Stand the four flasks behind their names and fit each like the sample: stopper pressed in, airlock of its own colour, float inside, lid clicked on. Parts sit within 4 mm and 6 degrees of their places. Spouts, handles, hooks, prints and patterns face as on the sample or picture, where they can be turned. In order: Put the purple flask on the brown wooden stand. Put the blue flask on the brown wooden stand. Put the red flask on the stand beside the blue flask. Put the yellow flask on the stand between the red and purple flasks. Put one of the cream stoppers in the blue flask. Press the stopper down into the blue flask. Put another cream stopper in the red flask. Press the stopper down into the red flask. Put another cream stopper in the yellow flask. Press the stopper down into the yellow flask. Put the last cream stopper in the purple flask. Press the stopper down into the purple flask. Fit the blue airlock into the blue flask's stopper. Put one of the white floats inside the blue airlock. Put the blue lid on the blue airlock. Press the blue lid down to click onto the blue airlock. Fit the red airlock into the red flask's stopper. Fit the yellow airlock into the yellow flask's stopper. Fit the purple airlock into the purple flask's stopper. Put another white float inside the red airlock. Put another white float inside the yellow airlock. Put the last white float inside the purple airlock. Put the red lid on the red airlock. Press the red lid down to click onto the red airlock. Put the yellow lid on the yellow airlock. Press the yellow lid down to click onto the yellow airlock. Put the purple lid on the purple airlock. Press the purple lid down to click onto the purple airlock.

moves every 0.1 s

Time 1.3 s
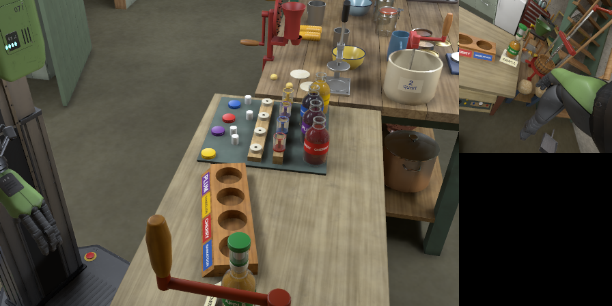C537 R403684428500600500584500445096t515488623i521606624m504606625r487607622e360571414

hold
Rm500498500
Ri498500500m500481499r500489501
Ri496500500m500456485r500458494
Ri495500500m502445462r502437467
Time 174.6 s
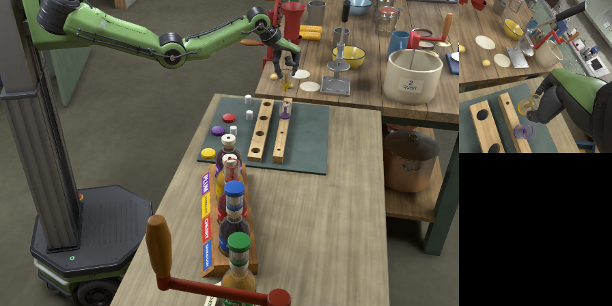C537 R547698624507598484592500538019t515522624i516569625m507544565r490541558e455671606

R481483452500512500500
R480484449500514501500m500501498r500501498
R480484449500515501500
R480484449500516500500
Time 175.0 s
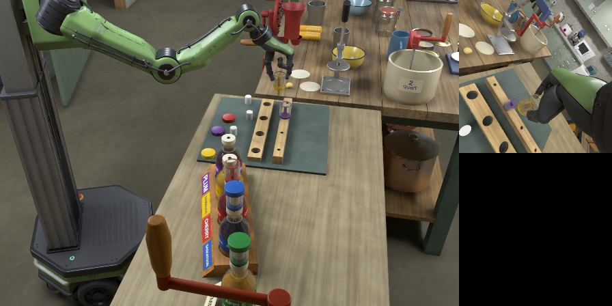C537 R539691603504599483598500519020t515522624i516569625m507545563r490542556e452678595

R480484448500516500500
R479483448499517501500
R479483448500518501500
R480484449500518500500
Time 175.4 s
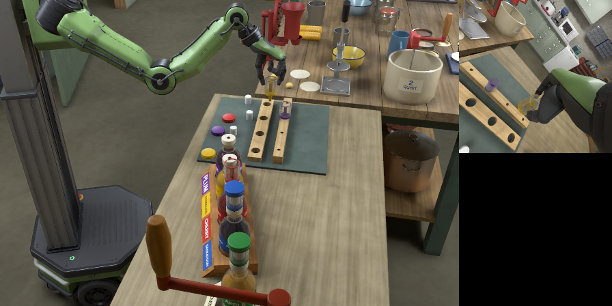C537 R531684582499599483600500494020t515522624i516569625m507545563r490543556e450680582

R480485449499519500500
R480484449500519501500
R480484450500519501500
R480485452500519500500
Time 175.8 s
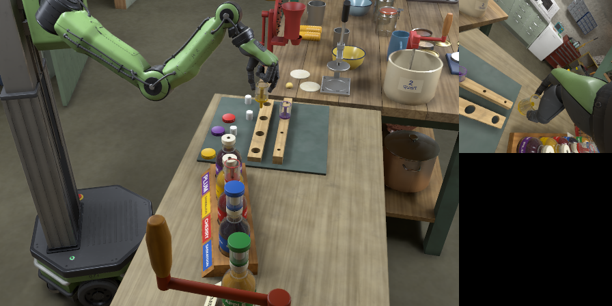C537 R523677560494598484594500467020t515522624i516569625m507545563r490543556e448677568

R480487452499519500500
R480489452499519500500
R481491453500519501500
R481494454500519501500
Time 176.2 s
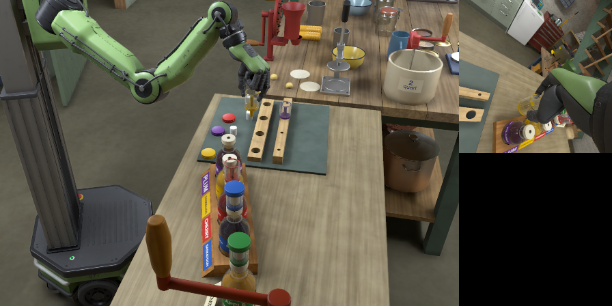C537 R515672541490598486581500442020t515522624i516569625m507545563r490543556e445673556

R481496455500519500500
R481499455499519500500
R481501455500519500500
R481503456500519500500
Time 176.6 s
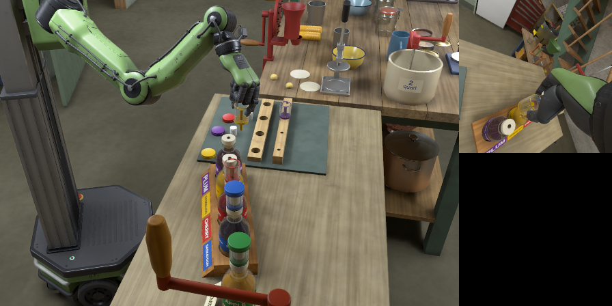C537 R507671521486598489562500421020t515522624i516569625m507545563r490543556e440668545

R482505457500519500500
R485511465499516500500
R489516475499513500500
R494513487
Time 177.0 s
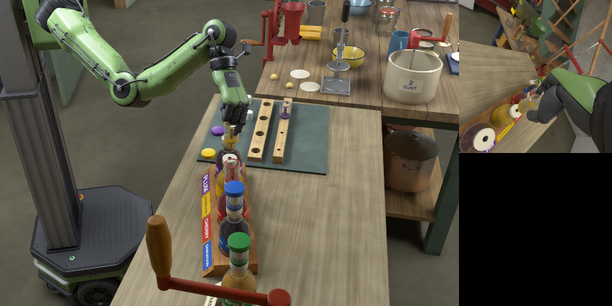C537 R501675507484598492543500410020t515522624i516569625m507545563r490543556e436666539

R498506496500503500500
hold
R499500501
hold
hold
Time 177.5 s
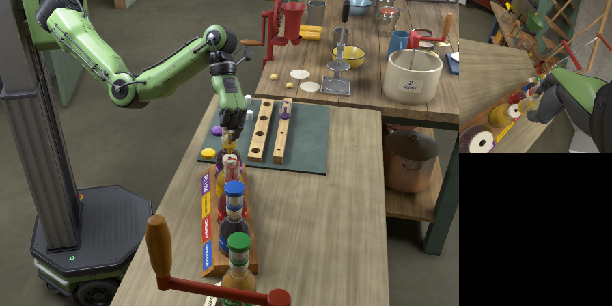C537 R500677505483598493539500408020t515522624i516569625m507545563r490543556e435667539

Rt502514497r500501500
R500500501
R500501501
R500504501500501500500
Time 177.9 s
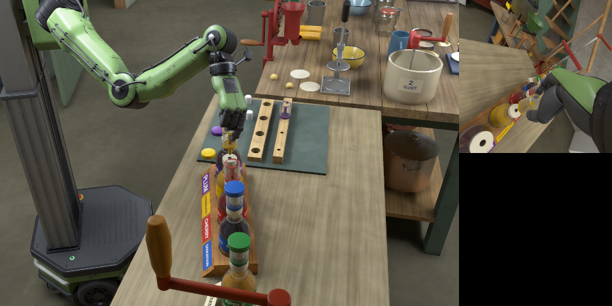C537 R500678506483598493539500408020t516522624i516569625m507545563r490543555e435667539

R500508501
R500509501500501500500
R500507501500501500500
R500506501500501500500
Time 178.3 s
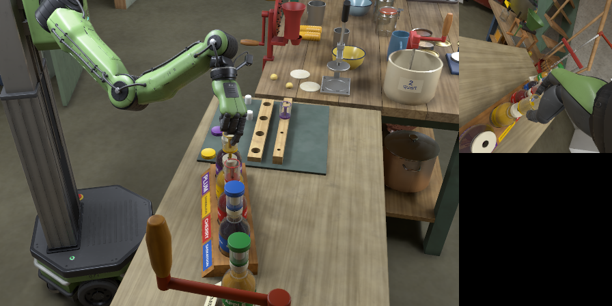C537 R501681506483598493537500407020t516522624i516569625m507545563r490543555e435668539

R500505500
hold
R500503500
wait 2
R500503501t501519496i502482495r500499501
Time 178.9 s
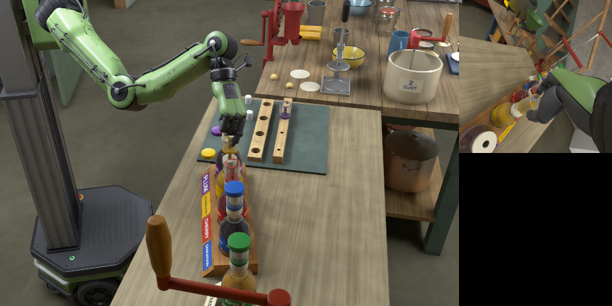C537 R500681506483598493537500407019t516523624i515569625m507545563r490543555e434669539

R500505502500501500500t503532489i505469488m500500501
R500509502t505544480i508458478
R500513502500502501500t505544480
R500516501t505544480i509457478
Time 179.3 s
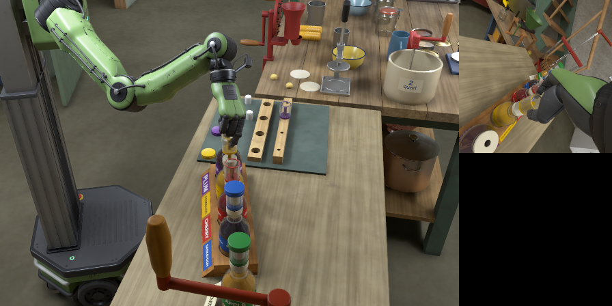C537 R500683506484598493535499406017t516525624i514570625m507545564r490543556e434670539

R501519500501502501500m500500499
R502522500t505541481i509454477r500501499
R503522500501501501500
R502517500
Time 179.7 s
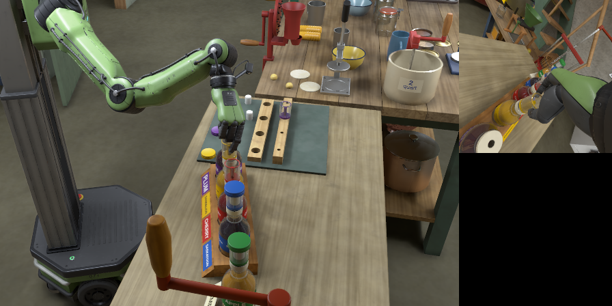C537 R500687506484598494533499406016t515527623i514572625m507545563r490543556e433672539

hold
hold
hold
R502506499t502522493i504474493
R502502498t500500501i500499500
